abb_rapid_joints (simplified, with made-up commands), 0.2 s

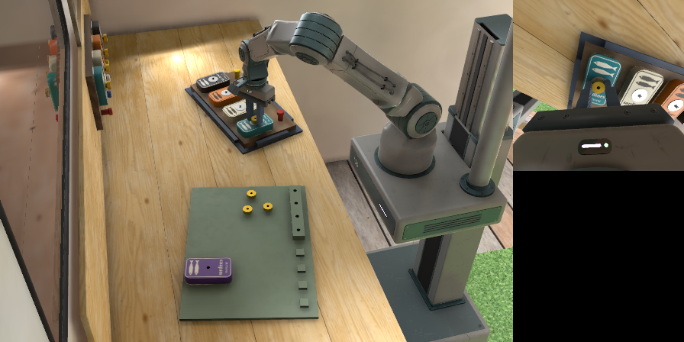R joints -10 44 -64 116 52 54 59, 424 -272 66, 1 1 -100, 63 -78 0, 22. Torso joints 488. Base. Camera 767 1180 1174, -17 -73 -66, -97 24 -1
MoveAbsJ [-10.3,44.4,-64.2,116.0,52.4,54.4,58.5], v10, fine, tool0;
g_MoveTo 22.5;
Set_torso [488.1];
Set_base [0.0,0.0,0.0];

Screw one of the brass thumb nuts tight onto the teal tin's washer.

MoveAbsJ [-13.1,49.5,-69.7,115.9,57.9,59.2,85.2], v150, fine, tool0;
g_MoveTo 18.7;
Set_torso [489.0];
